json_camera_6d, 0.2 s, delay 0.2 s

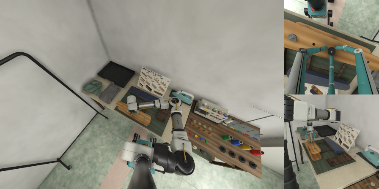R -95 196 1104, 0 49 87, -77 -56 31, 33, tips 0 -23 199, 20 11 200, -20 11 200. Base. Camera 1992, 0 -49 -87
{"arm": {"position": [-0.095, 0.196, 1.104], "rotation": [-0.640, 0.668, -0.380, -0.769, -0.558, 0.313], "gripper": 0.033, "thumb": [0.000, -0.023, 0.199], "index": [0.020, 0.011, 0.200], "middle": [-0.020, 0.011, 0.200]}, "base": [0.000, 0.000, 0.000]}

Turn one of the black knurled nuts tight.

{"arm": {"position": [-0.095, 0.196, 1.104], "rotation": [0.314, 0.825, -0.470, -0.949, 0.271, -0.158], "gripper": 0.033, "thumb": [0.000, -0.023, 0.199], "index": [0.019, 0.011, 0.200], "middle": [-0.020, 0.011, 0.200]}, "base": [0.000, 0.000, 0.000]}
